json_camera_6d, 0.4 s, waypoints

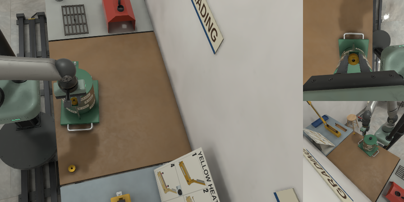R -318 -1 1016, -13 45 88, -97 14 -21, 28. Base. Camera 1149, 13 -45 -88
{"arm": {"position": [-0.318, -0.001, 1.016], "rotation": [0.218, 0.880, -0.422, -0.968, 0.139, -0.211], "gripper": 0.028}, "base": [0.000, 0.000, 0.000]}

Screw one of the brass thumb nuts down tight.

{"arm": {"position": [-0.318, 0.000, 1.015], "rotation": [-0.073, 0.882, -0.466, -0.989, -0.124, -0.078], "gripper": 0.001}, "base": [0.000, 0.000, 0.000]}
